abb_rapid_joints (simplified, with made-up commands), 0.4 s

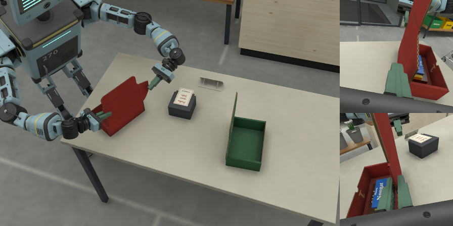R joints 94 30 -65 66 -48 63 -75, 623 -63 169, -1 94 -34, 100 1 0, 7. L joints 103 35 -79 48 -30 77 -90, 652 187 171, 0 -94 -34, -100 0 0, 0. Torso joints 405. Base. Camera 1629 -488 1445, -48 39 -78, 69 72 -7
T_ROB_R: MoveAbsJ [94.1,29.8,-64.7,66.1,-48.0,63.0,-75.0], v10, fine, tool0;
T_ROB_R: g_MoveTo 6.8;
T_ROB_L: MoveAbsJ [103.4,34.8,-79.2,47.5,-29.7,76.9,-90.4], v10, fine, tool0;
T_ROB_L: g_MoveTo 0.0;
Set_torso [404.9];
Set_base [0.0,0.0,0.0];

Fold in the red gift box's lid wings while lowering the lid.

T_ROB_R: MoveAbsJ [94.0,30.0,-64.8,66.4,-48.1,62.6,-74.8], v10, fine, tool0;
T_ROB_R: g_MoveTo 6.4;
T_ROB_L: MoveAbsJ [103.5,38.3,-81.5,54.2,-27.5,73.5,-90.0], v80, fine, tool0;
T_ROB_L: g_MoveTo 15.0;
